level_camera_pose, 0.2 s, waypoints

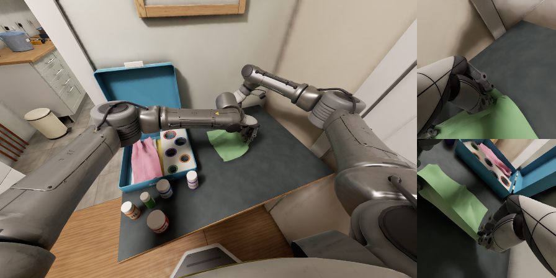R 126 477 628, 1 99 12, -94 5 -34, 0, tips 17 42 134, 25 53 135, 6 51 136, -11 51 132. L 184 478 461, 5 100 2, -94 5 -34, 0, tips 18 -45 133, 30 -54 135, 7 -55 135, -11 -52 131. Base. Head -12 46. Camera 556, 0 72 69, 100 0 0
R532619407501599512406505466000t500500500i500500500m500500500r500500500 L546619365505600502406505466000t500500500i500500500m500500500r500500500 B500500500 E500500

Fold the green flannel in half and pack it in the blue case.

R529619406499599512406504466000t502516494i496488495m500494497r500501500 L544619364503600501406504466000t503472486i490516492m499509495r500501500
